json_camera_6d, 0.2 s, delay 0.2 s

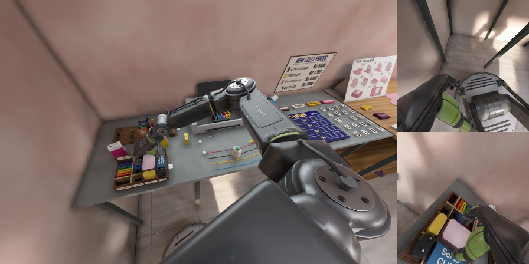R -235 131 614, -2 65 76, -97 16 -16, 60, tips 15 7 125, 24 83 126, 7 82 125, -10 43 57, -22 42 52. L -205 607 513, 67 53 52, 53 15 -84, 96, tips 15 12 123, 21 -106 124, 4 -106 125, -13 -107 122, -28 -104 102. Base. Head -33 48. Camera 1419, 0 -67 -74
{"right": {"position": [-0.235, 0.131, 0.614], "rotation": [0.228, 0.739, -0.634, -0.973, 0.159, -0.165], "gripper": 0.060, "thumb": [0.015, 0.007, 0.125], "index": [0.024, 0.083, 0.126], "middle": [0.007, 0.082, 0.125], "ring": [-0.010, 0.043, 0.057], "little": [-0.022, 0.042, 0.052]}, "left": {"position": [-0.205, 0.607, 0.513], "rotation": [0.519, -0.836, 0.179, 0.527, 0.148, -0.837], "gripper": 0.096, "thumb": [0.015, 0.012, 0.123], "index": [0.021, -0.106, 0.124], "middle": [0.004, -0.106, 0.125], "ring": [-0.013, -0.107, 0.122], "little": [-0.028, -0.104, 0.102]}, "base": [0.000, 0.000, 0.000], "head": [-0.572, 0.834]}

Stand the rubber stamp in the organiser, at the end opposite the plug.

{"right": {"position": [-0.184, 0.096, 0.605], "rotation": [0.103, 0.755, -0.647, -0.994, 0.067, -0.080], "gripper": 0.041, "thumb": [0.015, 0.017, 0.125], "index": [0.024, 0.073, 0.126], "middle": [0.006, 0.074, 0.126], "ring": [-0.010, 0.041, 0.066], "little": [-0.021, 0.039, 0.060]}, "left": {"position": [-0.206, 0.607, 0.513], "rotation": [0.520, -0.835, 0.179, 0.527, 0.149, -0.836], "gripper": 0.096, "thumb": [0.015, 0.012, 0.123], "index": [0.021, -0.106, 0.124], "middle": [0.004, -0.106, 0.125], "ring": [-0.013, -0.107, 0.122], "little": [-0.028, -0.104, 0.102]}, "base": [0.000, 0.000, 0.000], "head": [-0.571, 0.834]}
